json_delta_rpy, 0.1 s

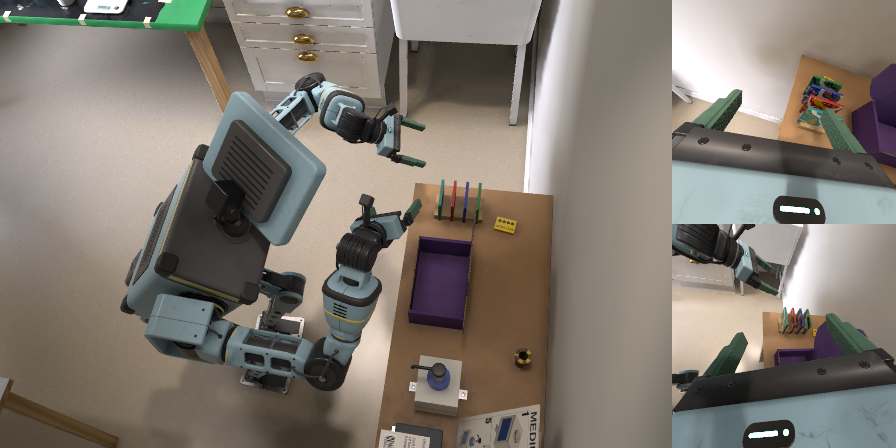R 530 78 320, 22 83 -52, 90 3 43, 110. L 551 368 169, 85 12 -51, 14 -99 0, 110. Base. Camera 703 -642 1615, -20 45 -87, 97 19 -13

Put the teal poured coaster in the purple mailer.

{"left": {"position": {"x": 4.1, "y": -11.5, "z": -12.0}, "rotation": {"roll": 0.2, "pitch": -0.2, "yaw": -0.8}}}
